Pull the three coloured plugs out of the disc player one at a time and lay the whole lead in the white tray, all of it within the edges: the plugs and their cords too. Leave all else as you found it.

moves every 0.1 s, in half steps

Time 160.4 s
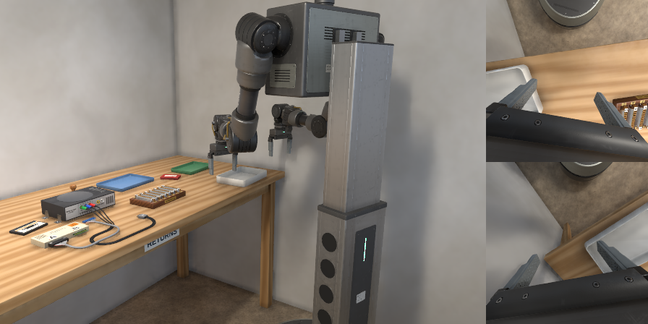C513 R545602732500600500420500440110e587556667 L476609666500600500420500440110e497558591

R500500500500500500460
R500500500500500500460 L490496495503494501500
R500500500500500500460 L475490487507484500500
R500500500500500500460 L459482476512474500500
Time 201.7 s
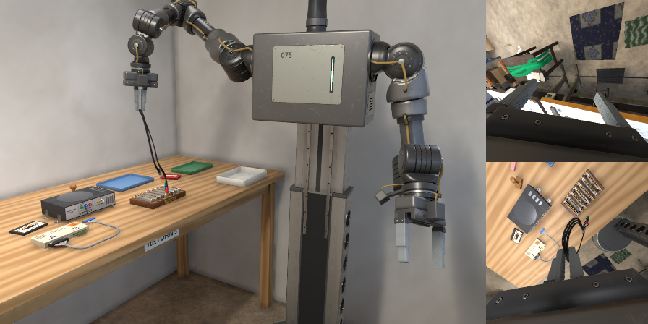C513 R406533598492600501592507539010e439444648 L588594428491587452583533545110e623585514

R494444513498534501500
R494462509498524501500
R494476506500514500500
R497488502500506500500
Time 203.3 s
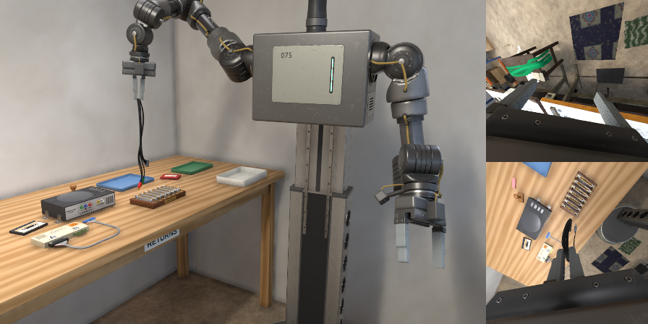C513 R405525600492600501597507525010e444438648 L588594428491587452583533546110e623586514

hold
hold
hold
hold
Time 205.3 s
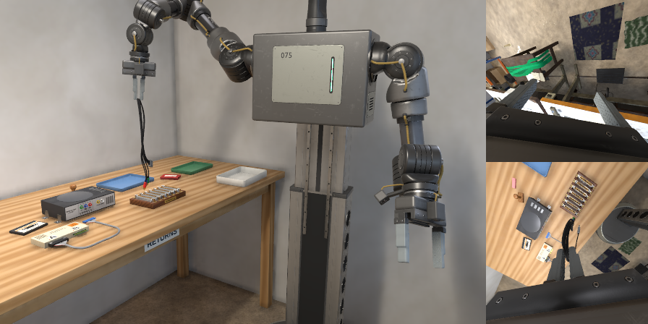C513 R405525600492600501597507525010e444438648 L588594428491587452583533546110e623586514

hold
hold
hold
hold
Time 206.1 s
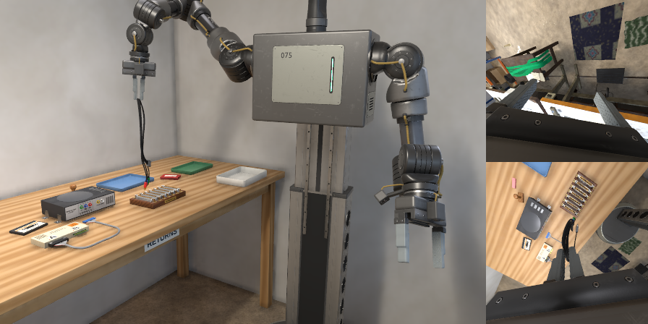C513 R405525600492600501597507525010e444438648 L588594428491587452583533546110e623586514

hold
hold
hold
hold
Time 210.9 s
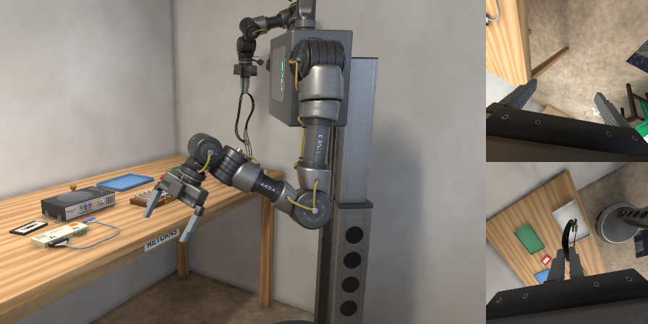C513 R499525719497600508571507430010e561438711 L450594472455587482582533454110e541585488

hold
hold
hold
hold
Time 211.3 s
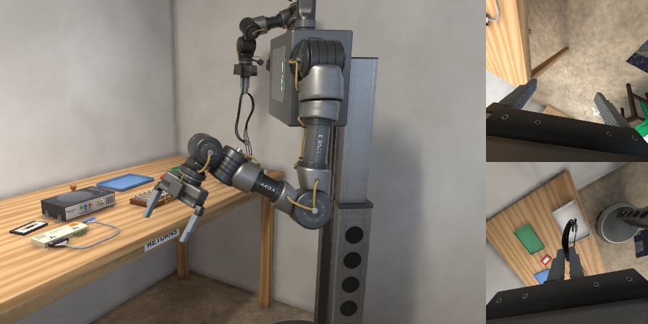C513 R499525719497600508571507430010e561438711 L450594472455587482582533454110e541585488

hold
hold
hold
hold
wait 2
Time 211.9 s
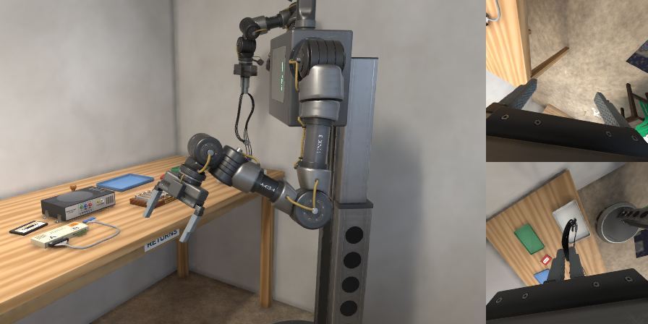C513 R499525719497600508571507430010e561438711 L450594472455587482582533454110e541585488

hold
hold
hold
hold
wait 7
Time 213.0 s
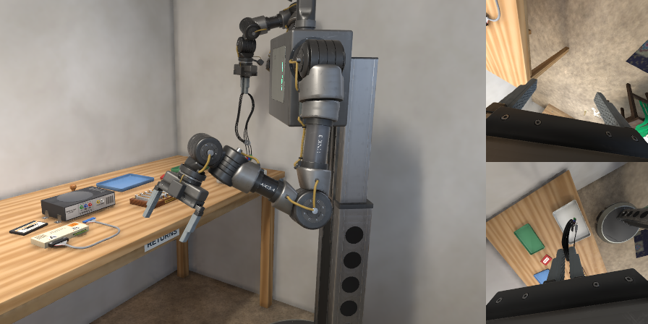C513 R499525719497600508571507430010e561438711 L450594472455587482582533454110e541585488

hold
hold
hold
hold
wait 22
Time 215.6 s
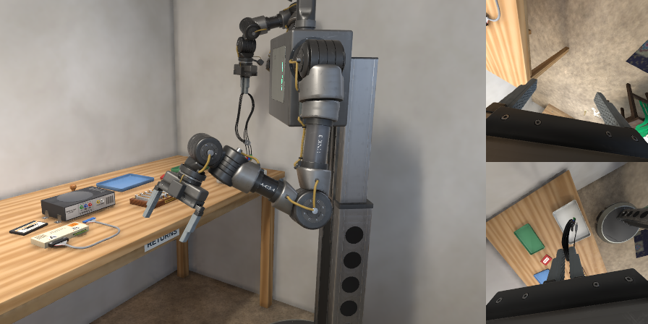C513 R499525719497600508571507430010e561438711 L450594472455587482582533454110e541585488

hold
hold
R504522500
R508544502
R512562504497500499500
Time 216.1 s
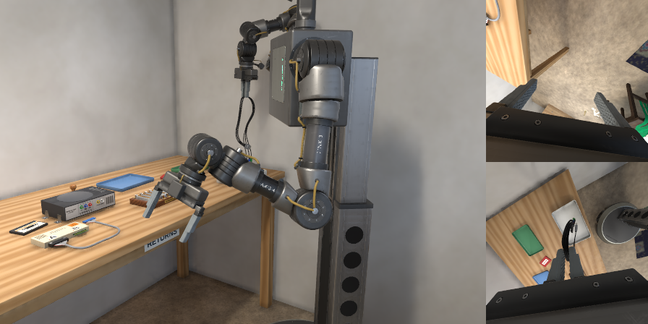C513 R500531719497600507571507430010e561441713 L450594472455587482582533454110e541585488

R513568506
R513576501496502498500
R509582499496504498500
R504590495497508499500
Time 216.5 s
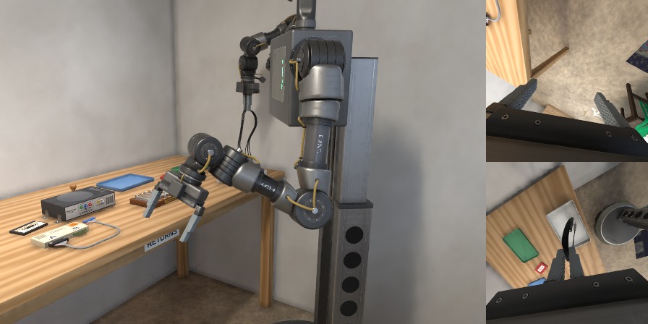C513 R503548720498600505570504429010e559450718 L450594472455587482582533454110e541585488

R496592493497516499500
R494594494496530500500
R495594496496546500500
R502592506496558500500
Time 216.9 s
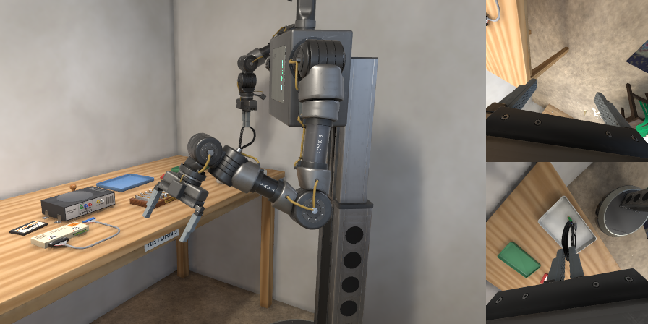C513 R502568718499600502550502414010e552461725 L450594472455587482582533454110e541585488

R511590517497564499500
R518584529497570499500
R524578534497574499500
R527574539498578501500
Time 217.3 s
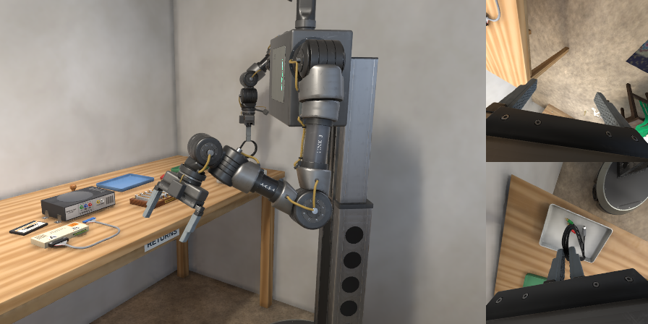C513 R505585725500600500501500400010e548469729 L450594472455587482582533454110e541585488

R530574540500578500500
R530570536500576500500
R530570533500576500500
R529570527500574500500e486540509
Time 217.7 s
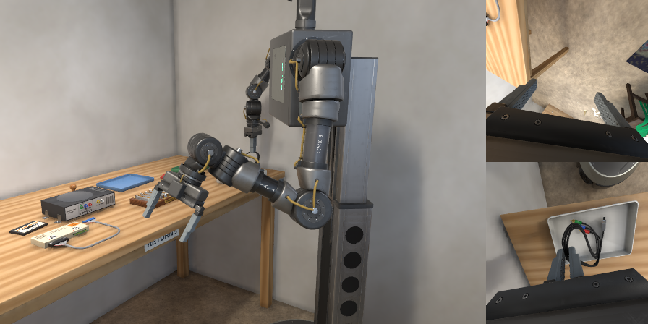C513 R512600732500600500449500414010e544476730 L450594472455587482582533454110e541585488

R526570519500568500500e484542508
R521572508501560502500
R517574497502550499500
R508570486500538500500
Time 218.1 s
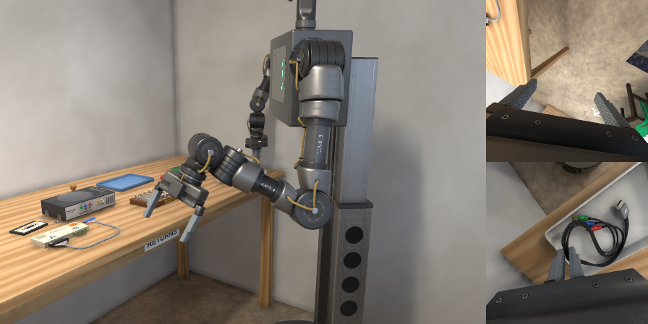C513 R516615733500600500419500441010e539486732 L450594472455587482582533454110e541586488

R500566481500526500497
R496558479500518500500
R494548480500510500500
R496528486501506502500
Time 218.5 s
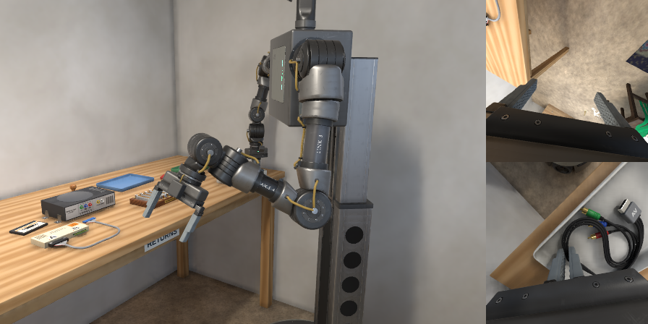C513 R515627729500600500413500451009e530495732 L450594472455587482582533454110e541586488

hold
R499500498500500500500
hold
hold
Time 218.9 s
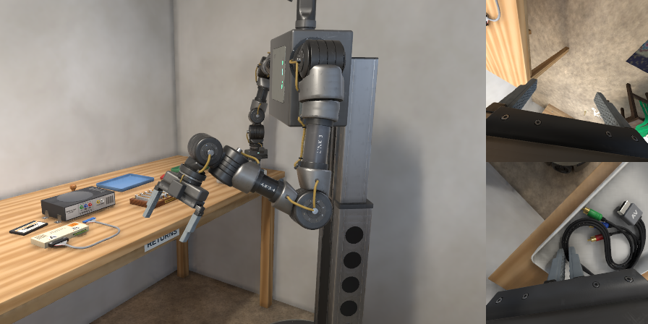C513 R515627729500600500413500451009e529496732 L450594472455587482582533454110e541586488

hold
hold
hold
hold
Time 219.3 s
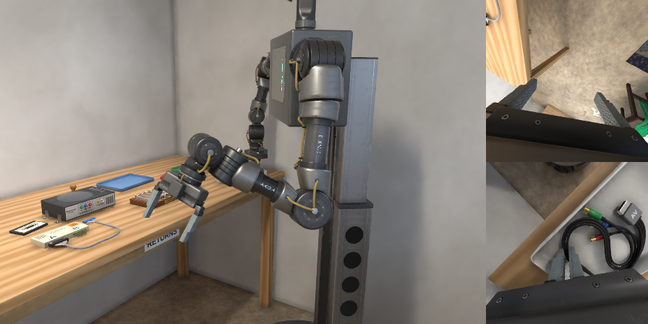C513 R515627729500600500413500451009e528496732 L450594472455587482582533454110e541586488

hold
hold
hold
hold
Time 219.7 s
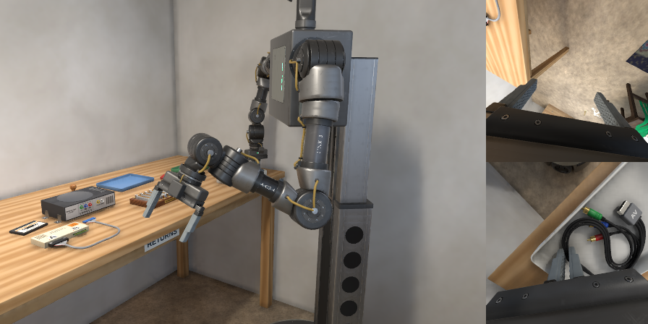C513 R515627729500600500413500451009e529496732 L450594472455587482582533454110e541586488

hold
hold
R500498500500500500521
hold
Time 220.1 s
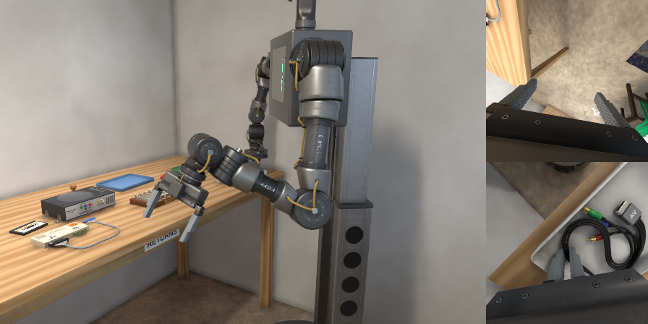C513 R515627729500600500413500451018e529496732 L450594472455587482582533454110e541586488

R500498500
R500494500
R500480500
R499462498
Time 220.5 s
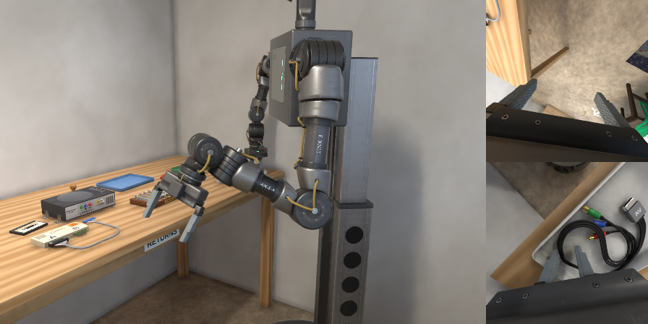C513 R515625729500600500413500451030e530495732 L450594472455587482582533454110e541586488

R498438497
R495422496
R491412494
R489414490e557452492
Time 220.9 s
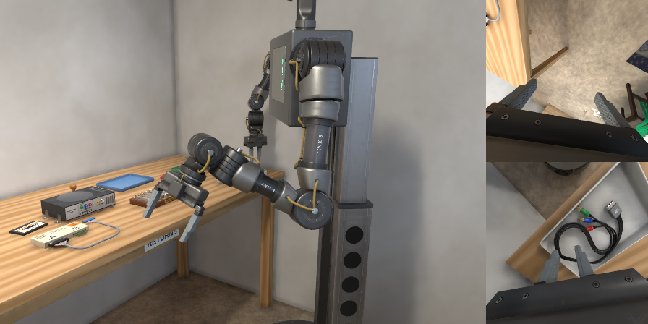C513 R513608728500600500413500451030e540484732 L450594472455587482582533454110e541586488

R484418489
R483426487
R486446490
R490466492
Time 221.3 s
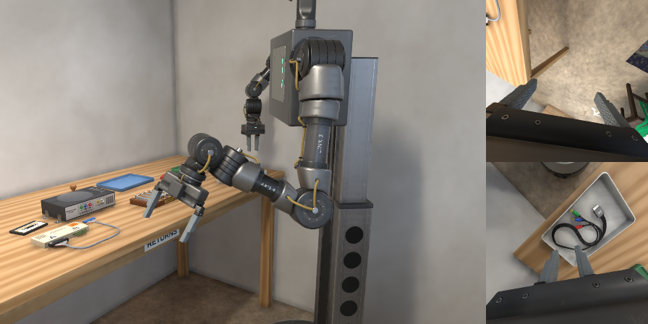C513 R510595726500600500413500451030e548477730 L450594472455587482582533454110e541585488

R493484497
R497494499
hold
hold
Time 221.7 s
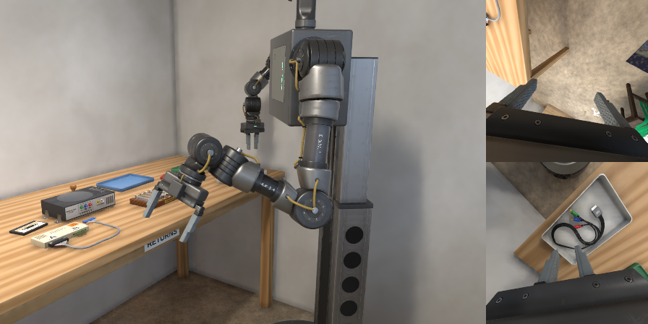C513 R510594726500600500413500451030e549476730 L450594472455587482582533454110e541585488

hold
hold
hold
hold
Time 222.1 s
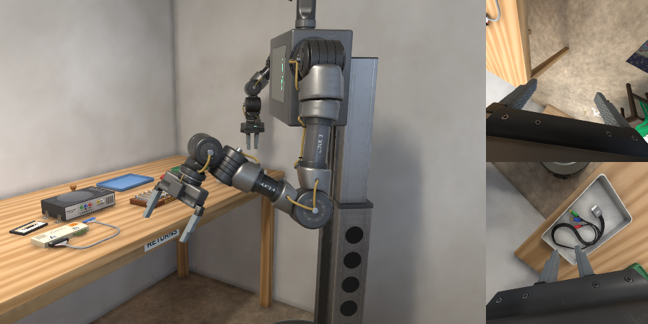C513 R510594726500600500413500451030e549476730 L450594472455587482582533454110e541585488

hold
hold
hold
hold
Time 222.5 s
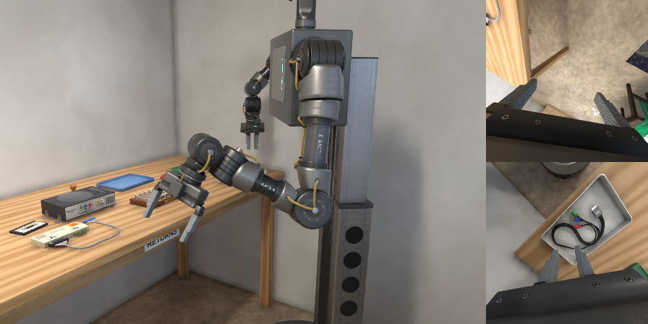C513 R510594726500600500413500451030e549476730 L450594472455587482582533454110e541585488

hold
hold
hold
hold
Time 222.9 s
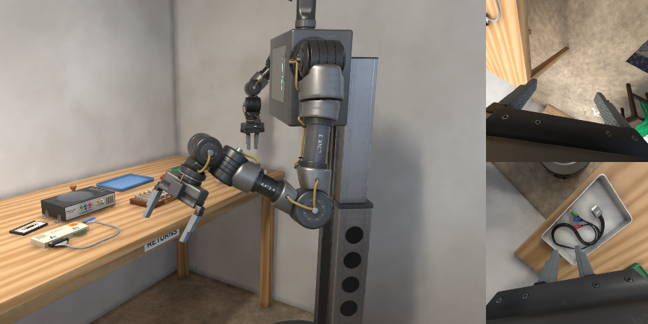C513 R510594726500600500413500451030e549476730 L450594472455587482582533454110e541585488

done
